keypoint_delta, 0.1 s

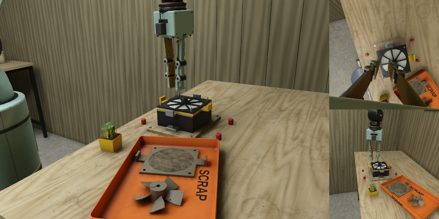R 27 260 965, 1 100 0, 56 -1 -83, 33. Base. Camera 408, -2 35 94, 100 5 0

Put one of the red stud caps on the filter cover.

R472504544498500501498500501 B500500500
